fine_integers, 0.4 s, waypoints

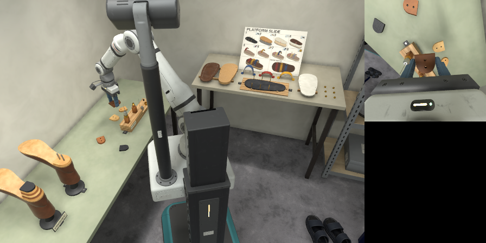R 480 385 163, 1 1 -100, 81 59 1, 52. Base. Camera -762 141 1037, 75 -8 -66, -15 -99 -5
48036,38511,16288,14243,27954,157,5246,0,0,0

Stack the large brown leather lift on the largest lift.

34753,44679,20216,18927,25147,56,4138,2,0,0
